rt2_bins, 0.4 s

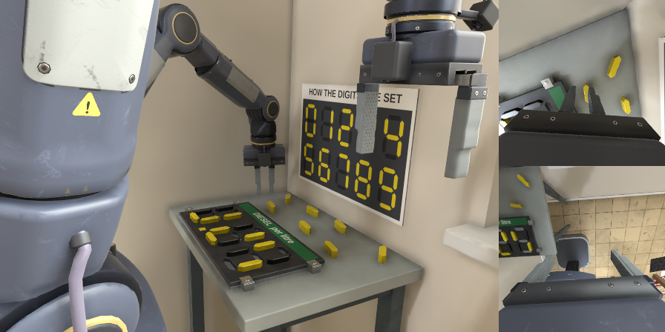R 422 -170 277, 0 0 -100, 0 -100 0, 110. L 560 399 51, 7 2 -100, 89 -45 5, 23. Base. Camera 102 -439 360, 42 87 -25, 90 -44 0

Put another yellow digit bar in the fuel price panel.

0 128 128 128 128 128 128 0 187 137 119 127 118 98 201 128 128 128
